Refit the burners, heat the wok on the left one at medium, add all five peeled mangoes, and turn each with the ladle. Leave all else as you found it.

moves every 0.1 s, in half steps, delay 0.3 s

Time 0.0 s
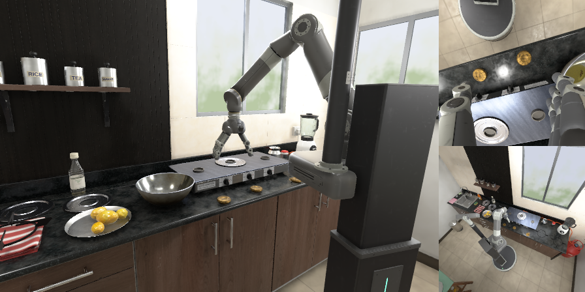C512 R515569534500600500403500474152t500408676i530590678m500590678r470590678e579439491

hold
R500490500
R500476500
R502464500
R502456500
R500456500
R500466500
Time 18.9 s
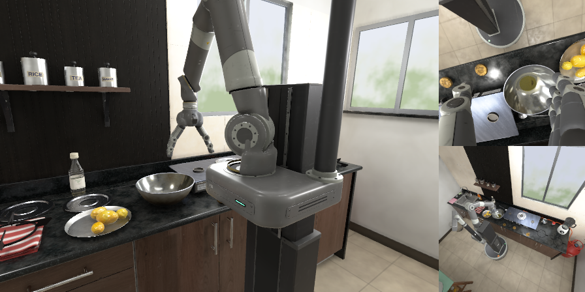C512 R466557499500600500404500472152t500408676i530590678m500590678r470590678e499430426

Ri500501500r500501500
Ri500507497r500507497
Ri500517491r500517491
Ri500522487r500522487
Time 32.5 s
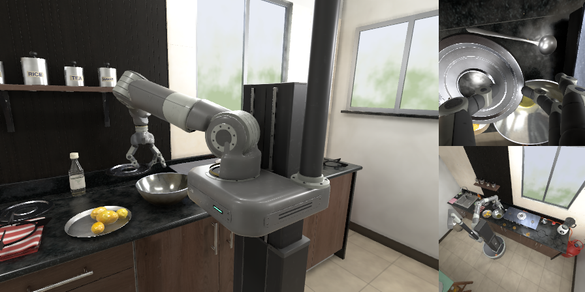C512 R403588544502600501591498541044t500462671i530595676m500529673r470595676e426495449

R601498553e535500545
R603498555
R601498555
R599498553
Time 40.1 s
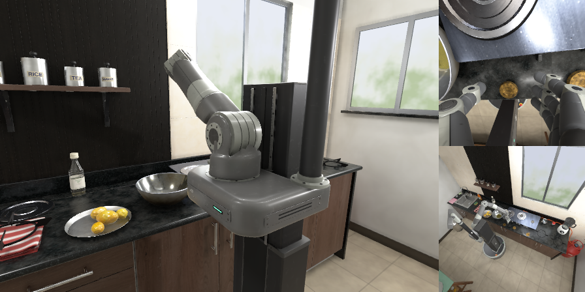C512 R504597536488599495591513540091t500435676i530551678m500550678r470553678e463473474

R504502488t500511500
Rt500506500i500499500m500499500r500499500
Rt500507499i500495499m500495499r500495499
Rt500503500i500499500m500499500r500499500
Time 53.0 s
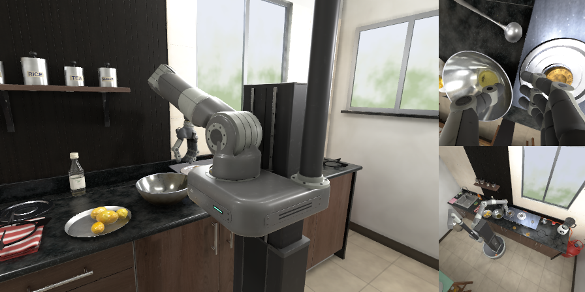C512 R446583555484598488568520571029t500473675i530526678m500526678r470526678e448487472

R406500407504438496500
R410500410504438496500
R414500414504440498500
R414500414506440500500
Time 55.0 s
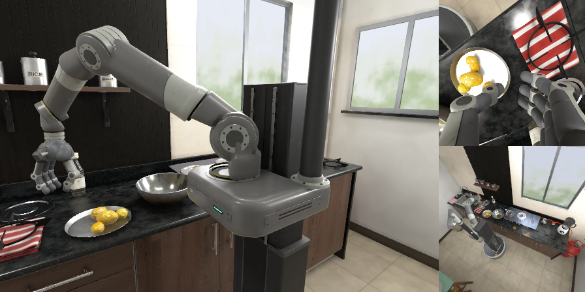C512 R346583454496600498400496497030t500472676i530526678m500525678r470526678e425472408

R422500422498448506500
R440500440500460506500
R459500459500472506500
R481500479498486504500
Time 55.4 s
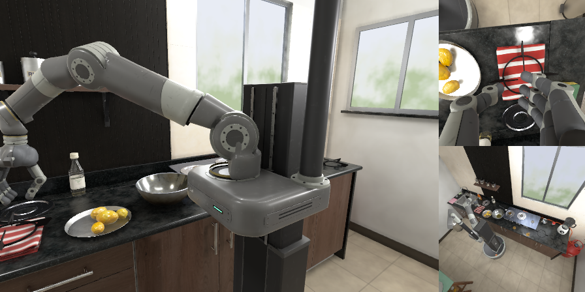C512 R326583434494600495412492454030t500472676i530526678m500525678r470526678e420481407

hold
hold
hold
hold
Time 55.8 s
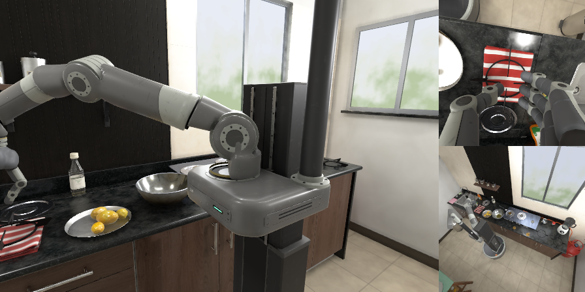C512 R318583427492599493422490439030t500472676i530526678m500525678r470526678e416489407

R502516494500502500500
R508538488500504500500
R513558480500506500500
R515570478502508500500
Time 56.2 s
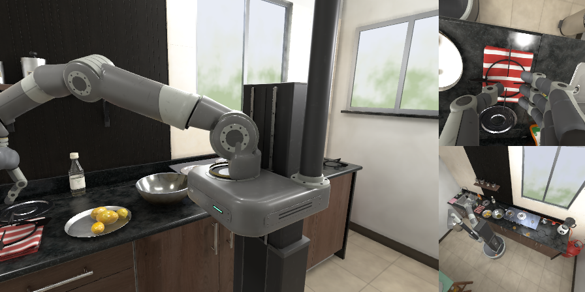C512 R318584427492599493421489439030t500472676i530526678m500525678r470526678e416489407

R515568480502508500500
R510560484500506502500
R506552492
R504546496
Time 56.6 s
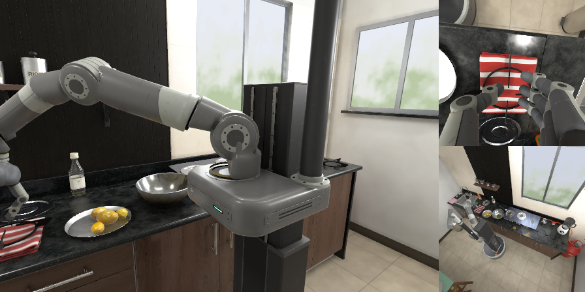C512 R321597422492599494418490443030t500472676i530526678m500525678r470526678e416491404

R502538498
R502532500
R500518500
hold
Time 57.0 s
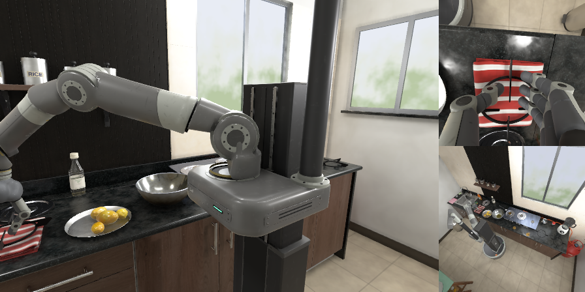C512 R322609420491599494417489445030t500472676i530526678m500525678r470526678e414495403

R500500500
Rt500504500i500495500m500495500r500496500
Rt500505500i500494500m500494500r500495500
Rt500505500i500494500m500494500
Rt500505500i500494500m500494500r500495500
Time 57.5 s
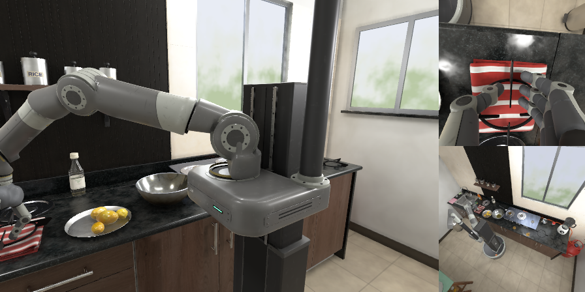C512 R322612421491599494417489445030t500472676i530526678m500525678r470526678e413497403

Rt500505500i500494500m500494500r500495500
Rt500505500i500494500m500494500r500495500
Rt500505500i500494499m500494499r500495500
Rt500505500i500494499m500494499r500495500
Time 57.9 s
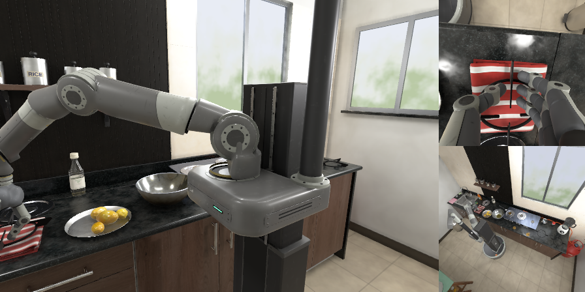C512 R322612421491599494417489445018t500477676i530519678m500519679r470521678e413497403

Rt500505500i500495500m500494500r500495500
Rt500505500i500495500m500495500r500495500
Rt500505500i500496500m500499500r500495500
Rt500499500i500499500m500501500r500495500
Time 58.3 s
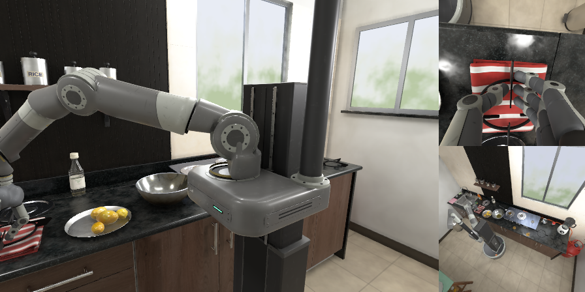C512 R322612421491599494417489445005t500483676i530512678m500512678r470515678e413497403

Rt500506497i500497498m500496498r500498499
Rt500516492i500491496m500489496r500494497
Rt500526486i500486493m500485493r500489494
Rt500527485i500485493m500484493r500487494
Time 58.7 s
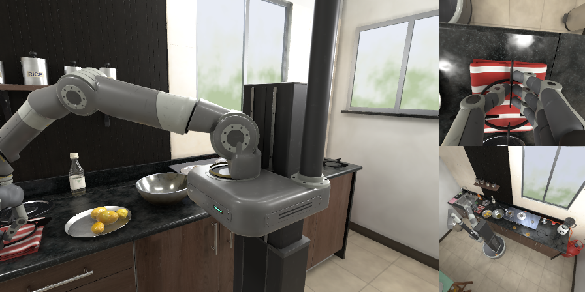C512 R322612421491599494417489445001t500485676i530509679m500510679r470509678e413497403

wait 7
R502474500504500500500
R504450500506500502500
R506432504506502504500e517450478
R512426512506502502500
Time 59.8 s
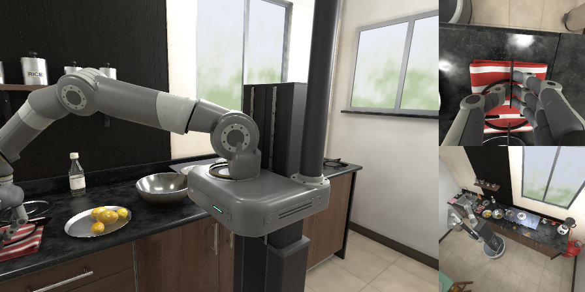C512 R322612421491599494417489445000t500488675i530508677m500508678r470508677e413497403

R519420523504504502500
R531418537502506500500t500526486i500487495r500486493
R547428555502506500500
R562446572500506500500
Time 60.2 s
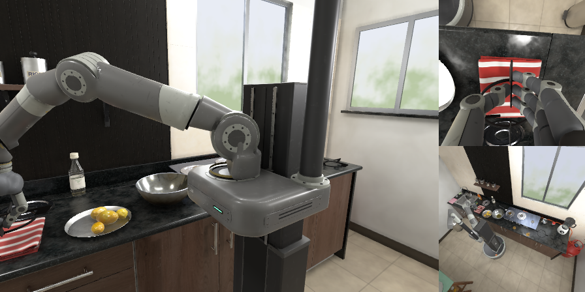C512 R324599422489599498417490445000t500488675i530507677m500508678r470509678e417487399

R572466584500506498500
R574478590502506498500
R574488588502506500500
R574494586500506500500e525470531
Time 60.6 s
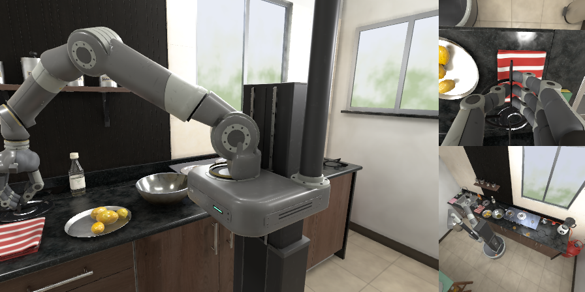C512 R334584434488599499415489449000t500488675i530507677m500508678r470509678e425472403

R576498588500506498500e523476531
R576498588502506498500
R576496590502506500500
R576496590502506500500
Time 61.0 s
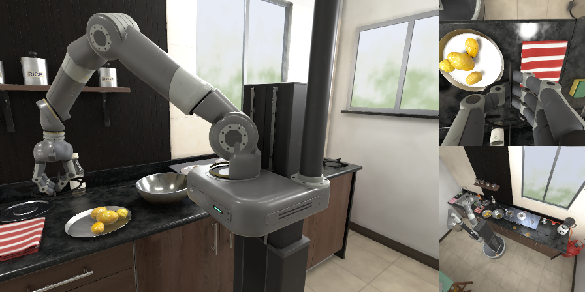C512 R350581453488599499412489453000t500488675i530507677m500508678r470509678e432462411

R576498590502506500500
R576500588502506500500
R576498590502506500500
R578496590502506500500
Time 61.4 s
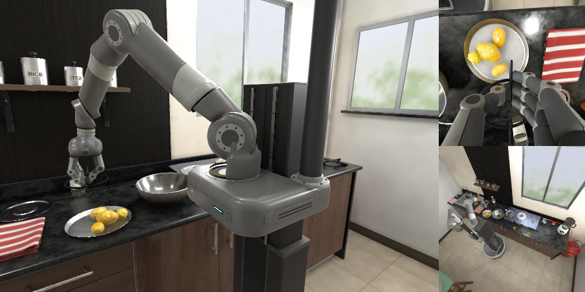C512 R367581474488599500410489457000t500488675i530507677m500508678r470509678e438458420

R578496590502506500500
R576498590502506500500e519502543
R576498590502506500500
R576498588502506500500
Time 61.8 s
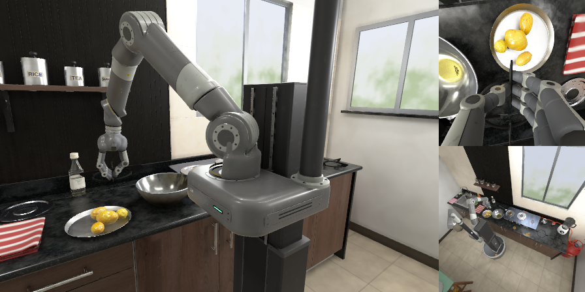C512 R384581494488599500408489461000t500488675i530507677m500508678r470509678e444455431

R578496590502506500500
R576498590502506500500
R574498588502506500500
R572498584502506500500
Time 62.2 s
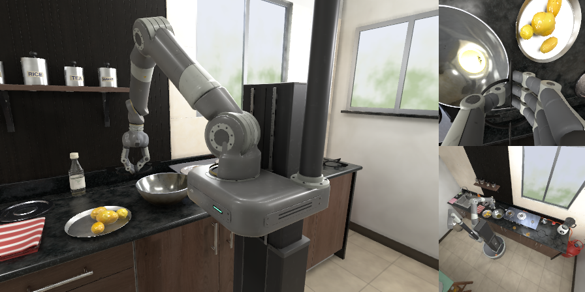C512 R401581514488599501407490465000t500488675i530507677m500508678r470509678e449456442

R574496586
R576496588504504500500
R576498588502506500500e523530553
R574498588502506502500i500488494r500485492e525534555
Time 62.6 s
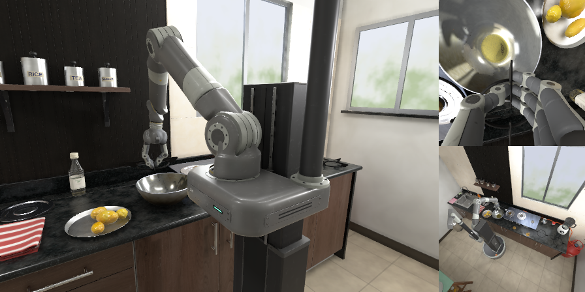C512 R418581534489599501405490470000t500488675i530507677m500508678r470509678e454460454

R568498582502506502500
R560498570504506500500
R543498547504504500500
R523496529502502500500
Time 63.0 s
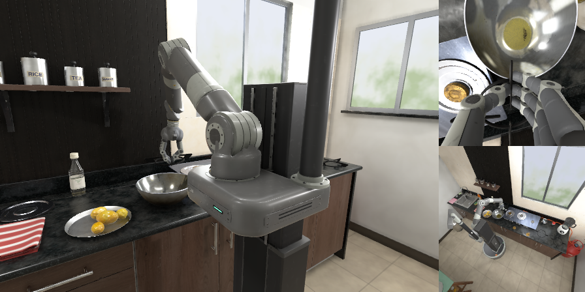C512 R435581554489599502404490473000t500488675i530507677m500508678r470509678e460467466

R510496512
hold
R500498498
hold
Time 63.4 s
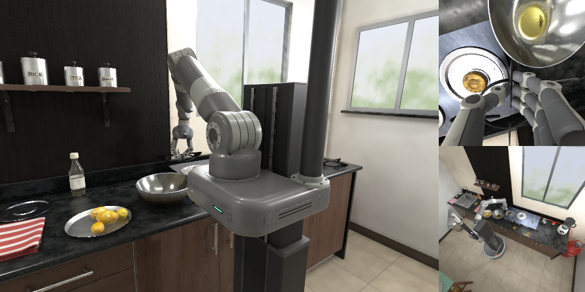C512 R444581565489599502403490476000t500488675i530507677m500508678r470509677e465472474

hold
R518502496
R540508491
R564514488
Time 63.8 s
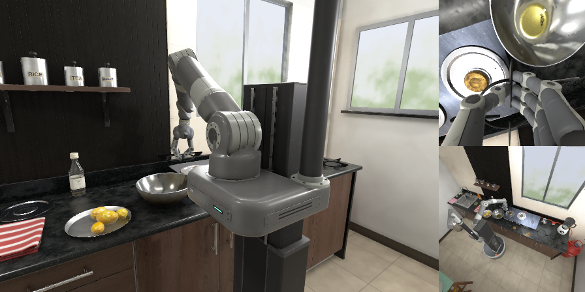C512 R445581566489599503403490476000t500488675i530507677m500508678r470509677e465472474

R578518486
R582520484
R578520484
R558520488
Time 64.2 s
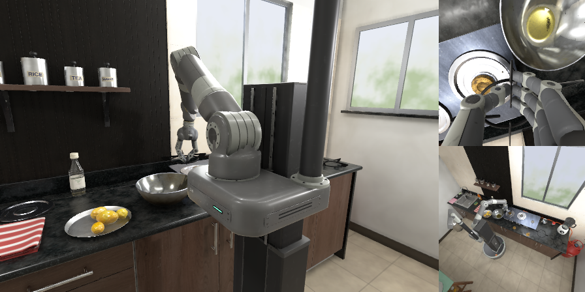C512 R453583564489599503403490476000t500488675i530507677m500508678r470509678e468470474

R536522491i500488495m500484492
R518524494
R508524498
R504522498
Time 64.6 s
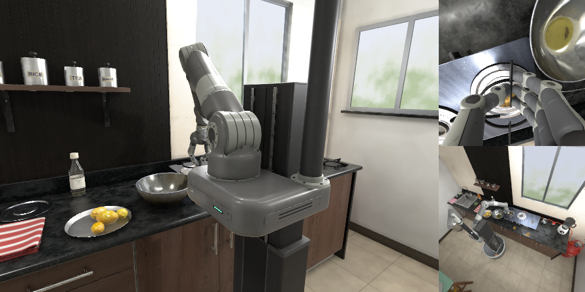C512 R469588561489599503403490476000t500488675i530507677m500508678r470509677e475467475

R502520500
R502512500
hold
hold
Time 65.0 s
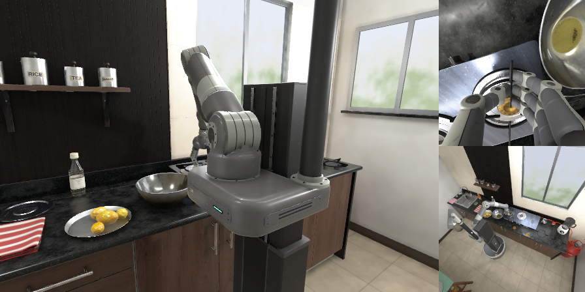C512 R472594560489599503403490476000t500488675i530507677m500508678r470509677e476469477

hold
R498498500500500500500t500519491i500491497m500487495r500489495
Rt500507497i500497499m500496498r500496498
Rt500499500i500501500m500501500r500501500
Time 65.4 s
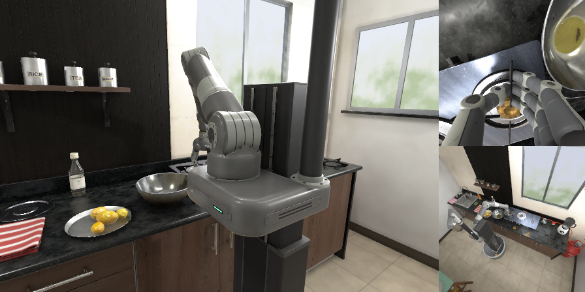C512 R472596560489599503403490476000t500488675i530507677m500508678r470509677e476470478

Rt500498500i500502500m500502500r500502500
Rt500497500i500503500m500503500r500503500
Rt500497500i500504500m500504500r500504500
Rt500490500i500511500m500511500r500510500
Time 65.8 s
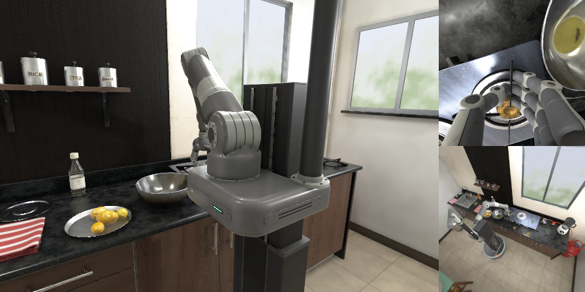C512 R472596560489599502403490476000t500486676i530509678m500509678r470510678e476470478

Rt500493500
Ri500508500
hold
hold
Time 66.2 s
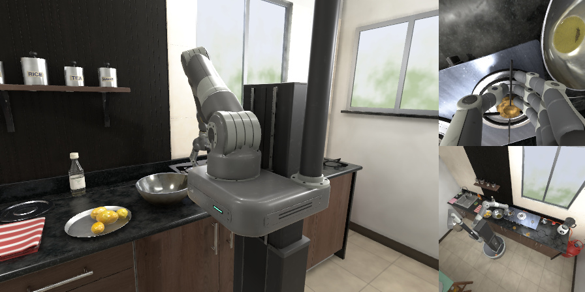C512 R472596560489599503403490476013t500480676i530516678m500516678r470517678e476470478

hold
R500496500t500495500i500505500m500505499r500505500
R500478500m500505499
R498458502m500504500
R498452502
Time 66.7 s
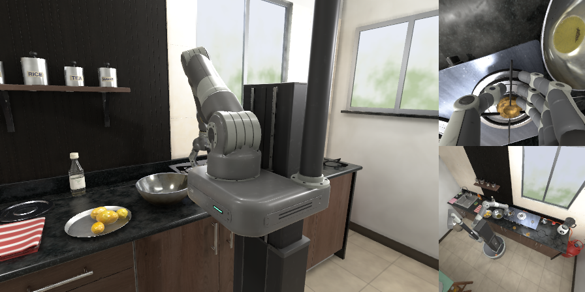C512 R472596560489599503403490476021t500477676i530521678m500521678r470521678e476470478

R498456502
R498474502
hold
hold
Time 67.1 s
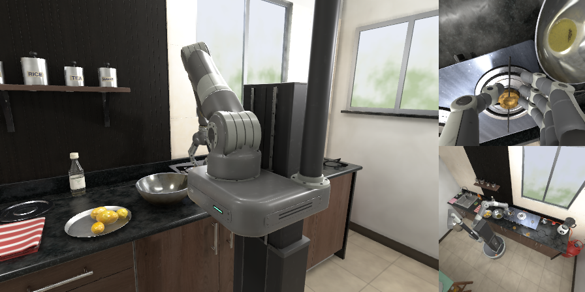C512 R472587561489599503403490476030t500472676i530526678m500526678r470526678e476466476

hold
Ri500500501
Rt500491504i500515504m500509503r500515504
Rt500470507i500545504m500530506r500545504
Rt500449504i500578491m500548503r500578491
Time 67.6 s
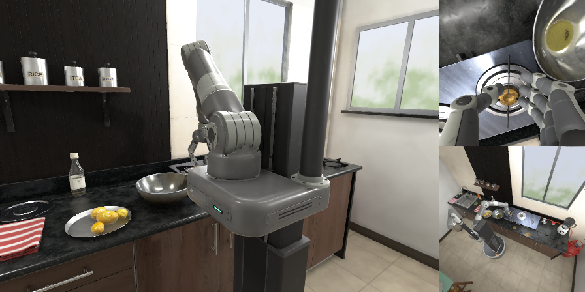C512 R471585561489599503403490476030t500472676i530526678m500526678r470526678e476465475

Rt500446497i500579477m500548498r500579477
Rm500537494
hold
Rt500489496i500509492r500510492
